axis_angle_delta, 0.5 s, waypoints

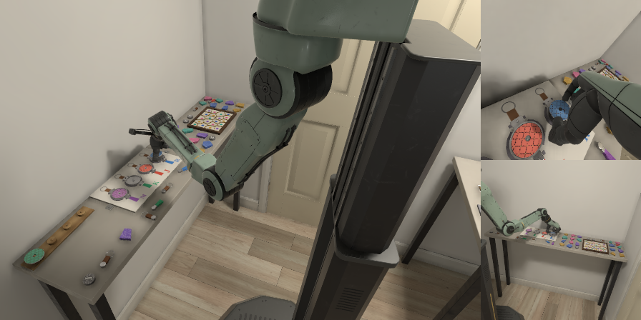R 590 -424 28, 16 5 -98, 26 -96 -1, 27, tips 22 25 129, 22 87 131, 8 54 76, -14 52 68. Base. Camera 79 523 787, 13 -79 -60, -98 -18 3

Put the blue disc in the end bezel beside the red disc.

position: 0.0 0.0 -0.5; rotation: -0.93 -0.06 -0.37 0.4; gripper: 1.2; thumb: 0.0 0.4 -0.2; index: 0.1 -0.7 -0.2; middle: 0.0 0.0 0.0; ring: 0.0 0.0 0.0
